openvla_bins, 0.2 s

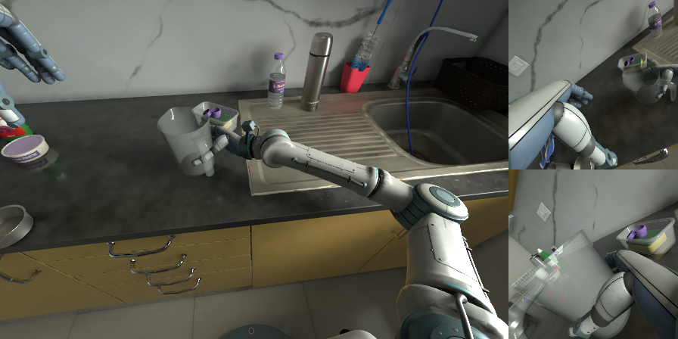R -160 -58 552, -93 38 -2, -29 -68 67, 93, tips 16 -11 122, 22 107 116, 4 106 123, -12 104 120, -28 100 99. L -287 -102 270, 0 69 73, 23 71 -67, 93, tips 15 10 122, 21 -103 119, 4 -105 123, -13 -106 119, -28 -102 98. Camera 443, 0 -69 -73

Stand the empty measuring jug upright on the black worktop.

126 136 133 126 125 128 239 128 128 128 128 128 128 128 128 128 128 128 128 128 128 128 128 128 128 128 128 128 255 128 128 128 128 128 128 128 128 128 128 128 128 128 128 128
